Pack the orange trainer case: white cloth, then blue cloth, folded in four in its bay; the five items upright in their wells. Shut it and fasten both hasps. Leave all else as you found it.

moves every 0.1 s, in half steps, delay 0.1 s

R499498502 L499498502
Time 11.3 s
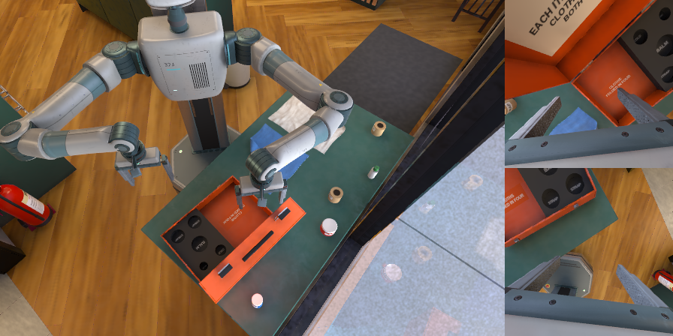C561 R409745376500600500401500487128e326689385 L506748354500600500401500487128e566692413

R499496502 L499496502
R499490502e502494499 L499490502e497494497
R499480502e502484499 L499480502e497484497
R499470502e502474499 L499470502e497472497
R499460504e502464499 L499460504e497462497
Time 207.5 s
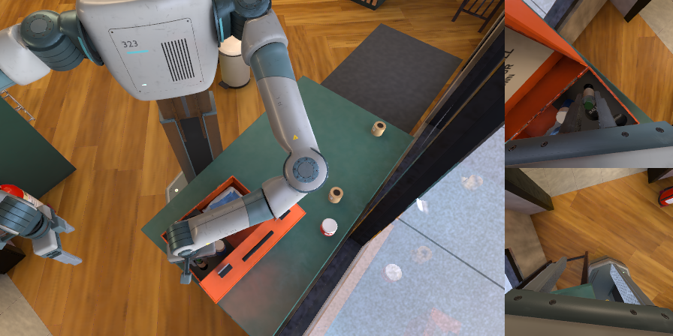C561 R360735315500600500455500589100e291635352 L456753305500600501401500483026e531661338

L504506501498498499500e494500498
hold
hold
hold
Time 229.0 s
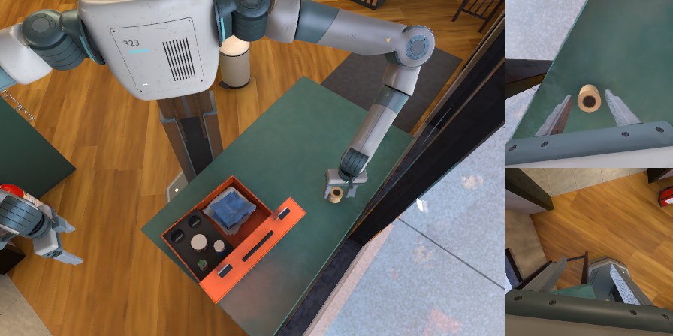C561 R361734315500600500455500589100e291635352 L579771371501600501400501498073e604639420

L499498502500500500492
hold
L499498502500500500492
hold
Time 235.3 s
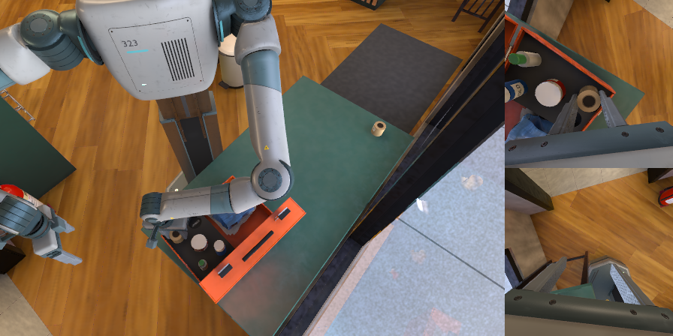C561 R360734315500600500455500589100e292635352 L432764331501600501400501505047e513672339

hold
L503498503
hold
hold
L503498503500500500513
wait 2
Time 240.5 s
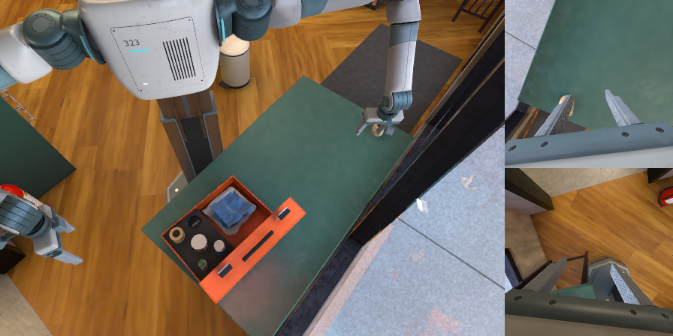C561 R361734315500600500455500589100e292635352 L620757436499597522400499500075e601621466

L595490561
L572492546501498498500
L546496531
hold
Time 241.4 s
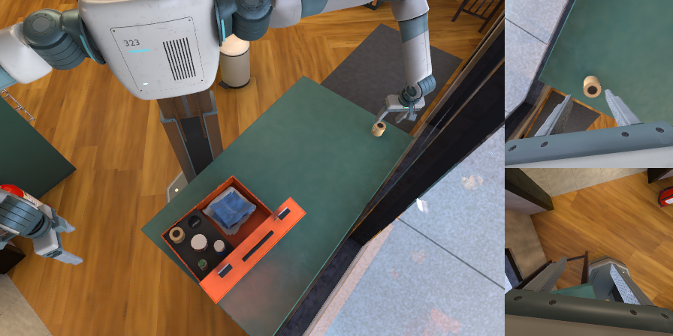C561 R361734315500600500455500589100e292635352 L639755447500597522400500498075e601621466

L496498501
hold
L496498501
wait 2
L490504497
L485510494
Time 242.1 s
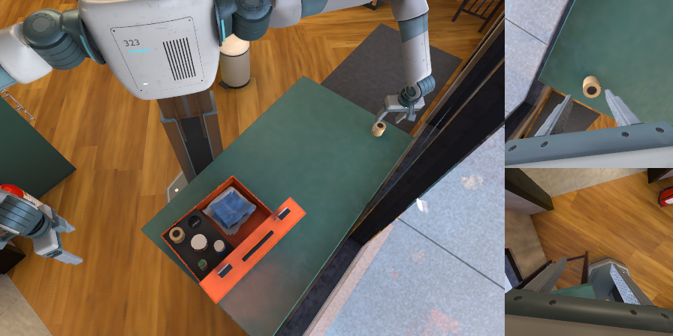C561 R361734315500600500455500589100e292635352 L639755447500597522400500498075e601621466

L486522496
L491534502
L495542509499502502500
L497546512
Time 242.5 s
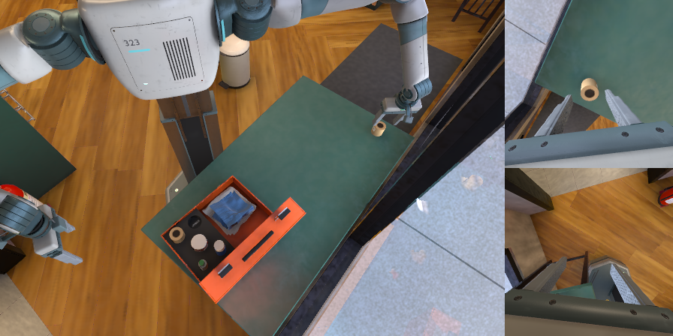C561 R361734315500600500455500589100e292635352 L637758447500597523400500498075e602622464

L499546512
L498544514
L499540512
L499532510501500498500
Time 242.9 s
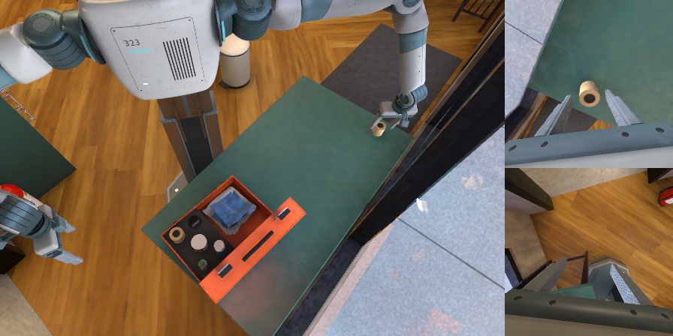C561 R361734315500600500455500589100e292635352 L637767449499597522400499499075e604627456

L498522508
hold
hold
hold
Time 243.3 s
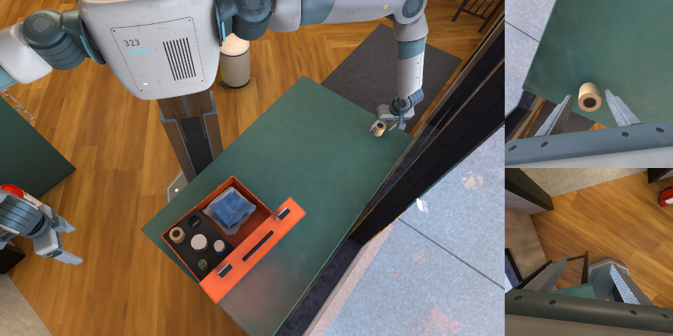C561 R361734315500600500455500589100e292635352 L637771449500597523400500499075e604629453

hold
L498498501500500500492
hold
hold
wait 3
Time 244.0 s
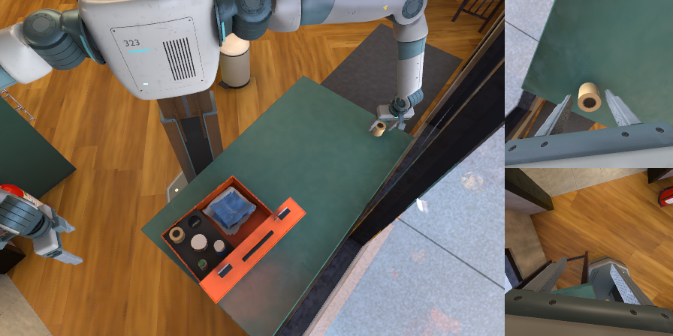C561 R361734315500600500455500589100e292635352 L637771449500597523400500499067e604629453

L499498502500500500492
hold
L499498502500500500492
hold
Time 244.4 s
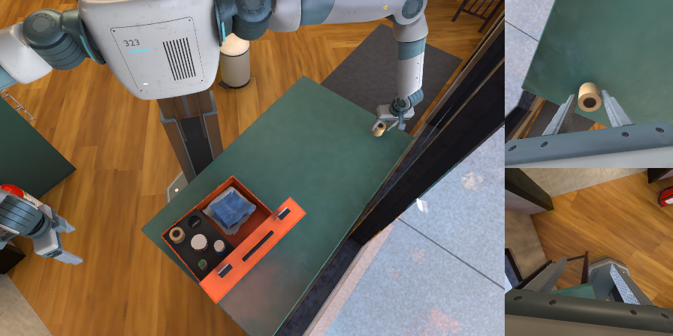C561 R361734315500600500455500589100e292635352 L637771450500597523400500499051e604629453

L498498501500500500492
hold
L498496501500500500492
hold
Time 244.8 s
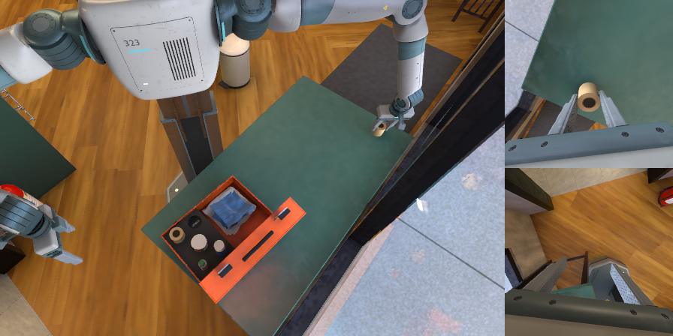C561 R361734315500600500455500589100e292635352 L637771450500597523400500499047e604629453

hold
hold
L493488496
L486476490
L463462476500498500500
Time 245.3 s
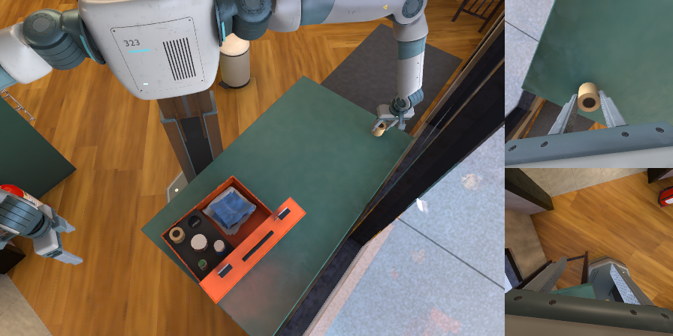C561 R361734315500600500455500589100e292635352 L637770449499597523400500499047e604629453

L438450462
L411448445
L393450436
L384456431
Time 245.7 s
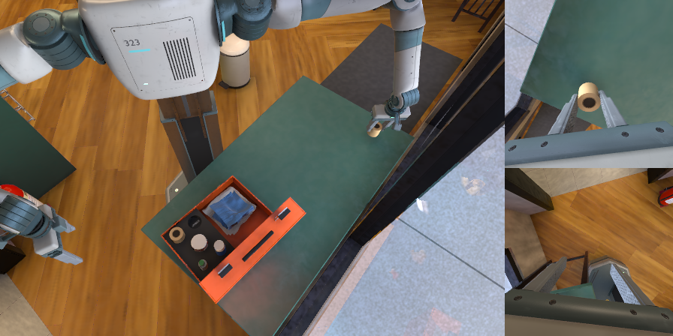C561 R361734315499600500455500589100e292635352 L627763443500597523400500498047e603624460

L378460430
L376466429
L374470429500498500500
L372472430
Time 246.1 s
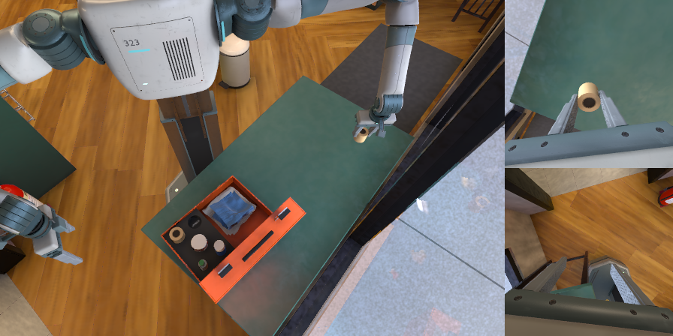C561 R361734315500600500455500589100e292635352 L608757431500597523400500498047e602621463

L372474430
L370476430
L369480432
L369482432
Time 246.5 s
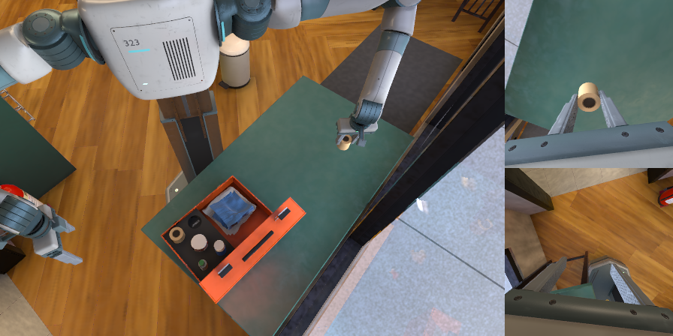C561 R361734315500600500455500589100e292635352 L588753420500597523400501498047e603623459

L371482434
L371484434499498502500
L371484434
L369486434e503552389
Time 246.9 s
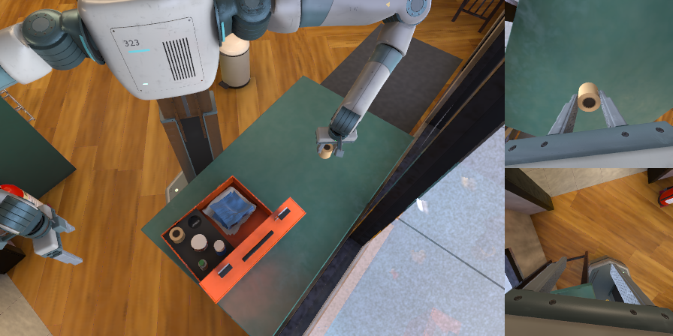C561 R361734315500600500455500589100e292635352 L568751409500597523400501497047e605629448

L369488434
L369488434
L369490434
L369490434
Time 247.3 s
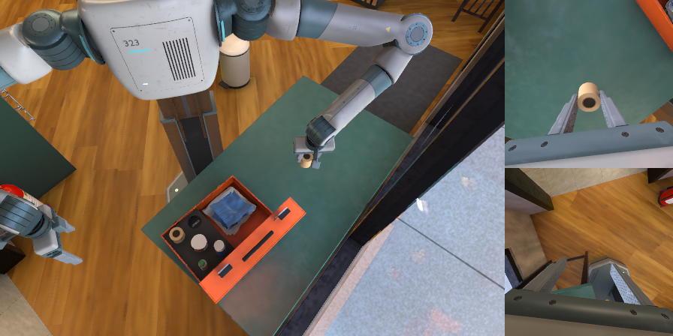C561 R361734315500600500455500589100e292635352 L545749396500597523400500497047e604641424

L368492435e459564352
L368492435e447562349
L368494435e437560350
L368494435e426558354
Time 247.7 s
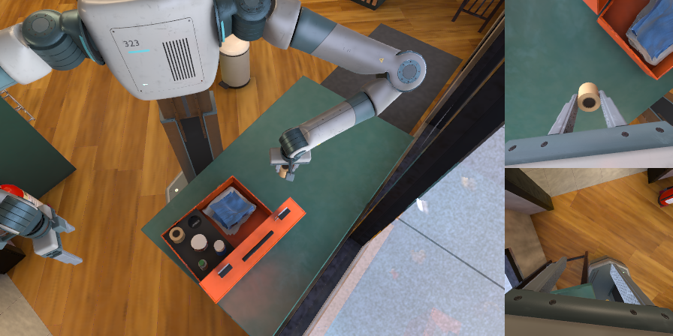C561 R361734315500600500455500589100e292635352 L527748387500597523400500497047e599649406

L368496435e416556359
L368498435e408552365
L368500435498498499500e399552373
L368500435e393548382
